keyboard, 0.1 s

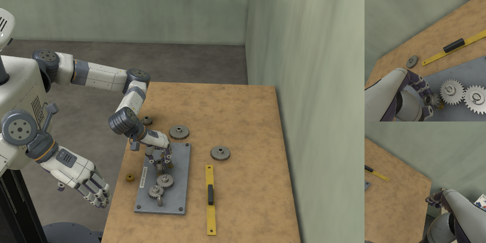R -243 748 640, 0 100 0, 97 0 -23, 96, tips 15 -12 123, 21 106 124, 4 106 125, -13 107 122, -28 104 102. L -95 1026 1013, 0 100 0, -97 0 -26, 17, tips 16 -30 124, 24 -63 125, 7 -61 125, -10 -43 56, -22 -42 51. Camera 1105, -1 64 77, 100 1 0

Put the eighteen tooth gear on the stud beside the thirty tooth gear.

L> f1 q1 x15
